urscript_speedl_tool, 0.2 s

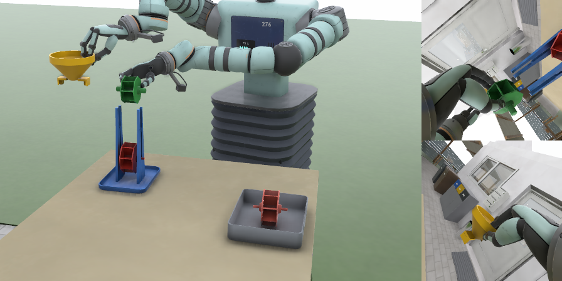R -284 226 1280, -46 83 -32, -70 -56 -46, 0, tips 13 33 103, 18 41 105, 4 44 105. L -193 306 1380, -16 22 -96, 99 0 -17, 30, tips 13 -17 104, 18 -60 105, 3 -60 105. Base. Camera 1366, 1 31 95, 100 -3 0

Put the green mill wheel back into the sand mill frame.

speedl(in_tool([0.000, 0.000, 0.000, 0.00, 0.00, 0.00]), a=5) # right
rq_move(255) # right
set_thumb([0.000, 0.000, 0.000]) # right
set_index([0.000, 0.000, 0.000]) # right
set_middle([0.000, 0.000, 0.000]) # right
speedl(in_tool([0.015, -0.028, -0.001, -0.01, -0.05, -0.01]), a=5) # left
rq_move(206) # left
set_thumb([0.000, 0.000, 0.000]) # left
set_index([0.000, 0.000, 0.000]) # left
set_middle([0.000, 0.000, 0.000]) # left
set_base([0.000, 0.000, 0.00])
